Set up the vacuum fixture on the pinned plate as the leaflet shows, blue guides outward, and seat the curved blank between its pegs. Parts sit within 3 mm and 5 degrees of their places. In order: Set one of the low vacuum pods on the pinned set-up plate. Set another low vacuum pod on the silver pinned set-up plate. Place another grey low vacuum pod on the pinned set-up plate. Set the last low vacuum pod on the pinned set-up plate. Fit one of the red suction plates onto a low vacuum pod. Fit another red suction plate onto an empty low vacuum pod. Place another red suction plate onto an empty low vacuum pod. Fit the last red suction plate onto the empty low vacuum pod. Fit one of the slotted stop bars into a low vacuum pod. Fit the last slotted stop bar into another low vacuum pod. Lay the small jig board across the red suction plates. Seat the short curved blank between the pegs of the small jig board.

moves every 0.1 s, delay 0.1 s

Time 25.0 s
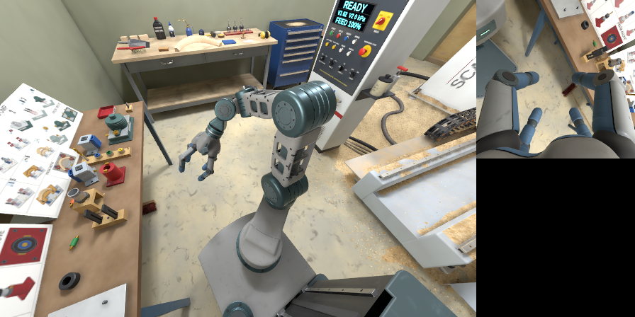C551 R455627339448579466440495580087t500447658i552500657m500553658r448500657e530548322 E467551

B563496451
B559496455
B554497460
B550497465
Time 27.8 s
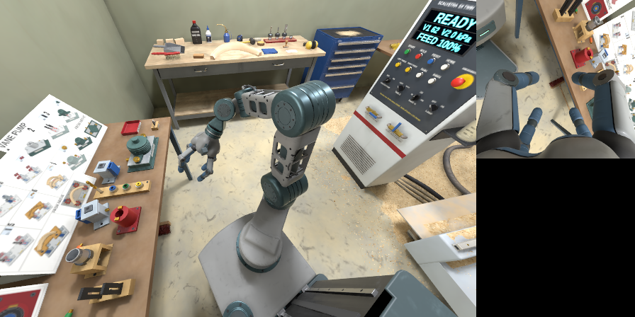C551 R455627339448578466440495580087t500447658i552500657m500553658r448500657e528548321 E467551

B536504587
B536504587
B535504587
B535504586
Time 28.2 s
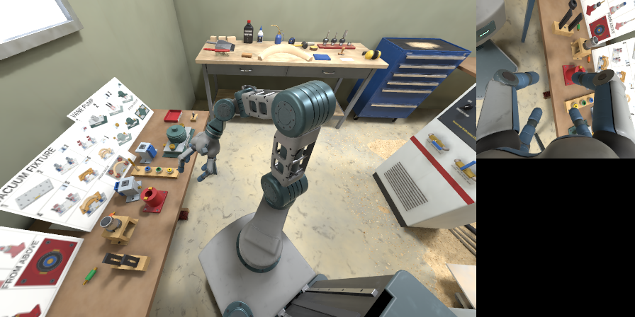C551 R455627338448578466440495580087t500447658i552500657m500553658r448500657e528548321 E467551

B535504584
B535504582
B535504580
B534504577
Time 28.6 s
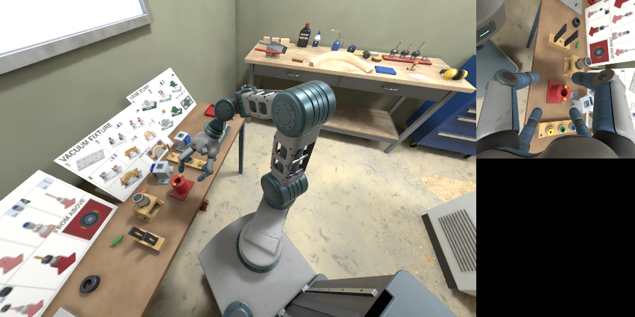C551 R455627338448578466440495580087t500447658i552500657m500553658r448500657e528548321 E467551

B532504574
B531504570
B529503566
B528503561
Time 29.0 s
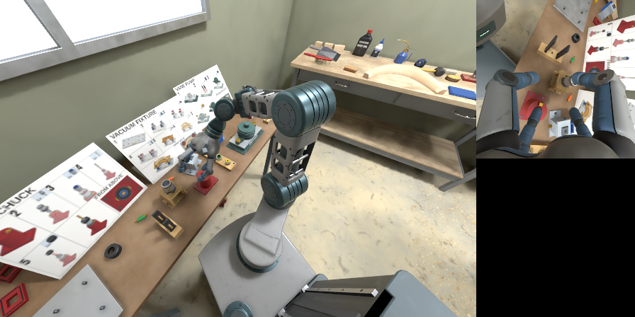C551 R455627338448578466440495580087t500447658i552500657m500553658r448500657e529548321 E467551

B526503559
R500500500 B524503555
B522503550
B520502544
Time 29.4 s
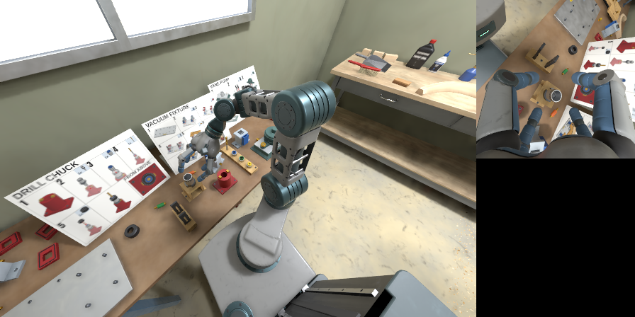C551 R455627339448579466440495580087t500447658i552500657m500553658r448500657e529548320 E467551

B517502538
B515502533
R501500500 B513502529
B510502523
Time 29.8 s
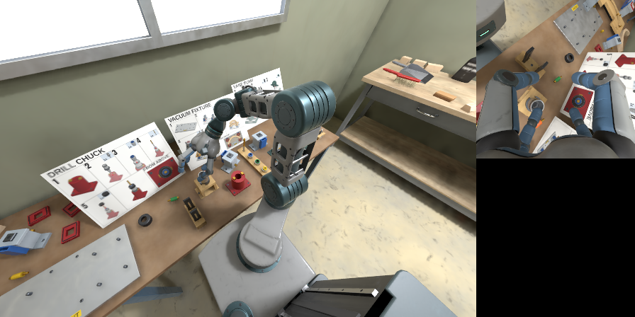C551 R455627339448579466440495580087t500447658i552500657m500553658r448500657e530548320 E467551

B507502516
R501499500 B505502511
B502502506
hold
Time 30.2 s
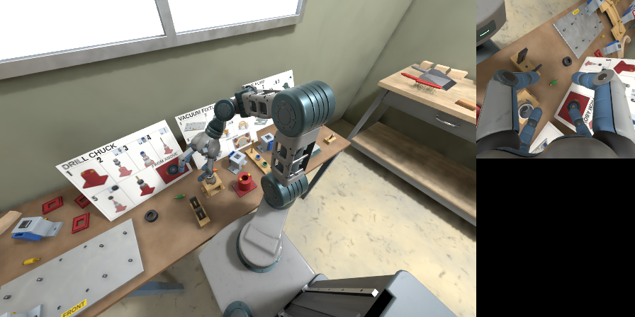C551 R455627339448578466440495580087t500447658i552500657m500553658r448500657e531548319 E467551

hold
hold
hold
hold
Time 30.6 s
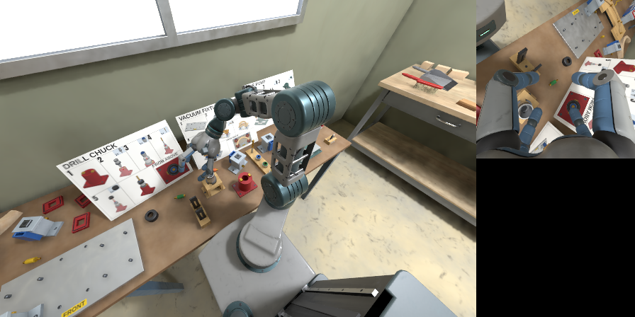C551 R455627339448578466440495580087t500447658i552500657m500553658r448500657e531548319 E467551

hold
hold
hold
B500500500
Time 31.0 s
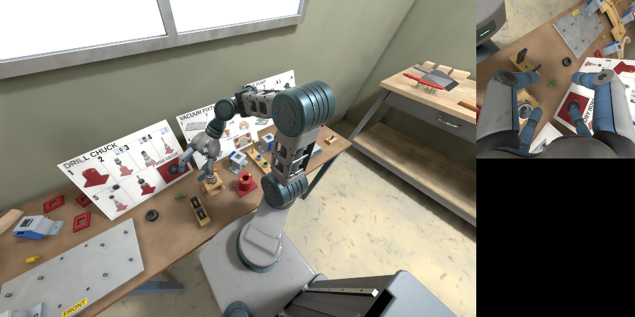C551 R455627339448578466440495580087t500447658i552500657m500553658r448500657e531548319 E467551

E512501
E537503
E571505
E600507
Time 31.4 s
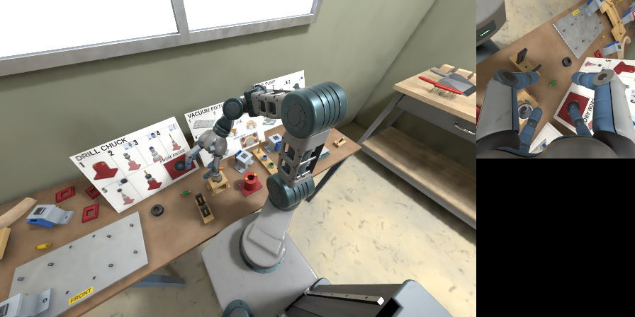C552 R470627344444578473451495587087t500447658i552500657m500553658r448500657e543548314 E475552

E617508
E616508
E598507
E566504
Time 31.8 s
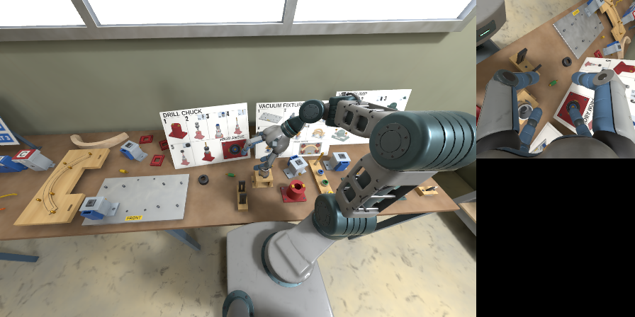C554 R528626343438578502498495600087t500447658i552500657m500553658r448500657e578547283 E503553

hold
hold
hold
hold
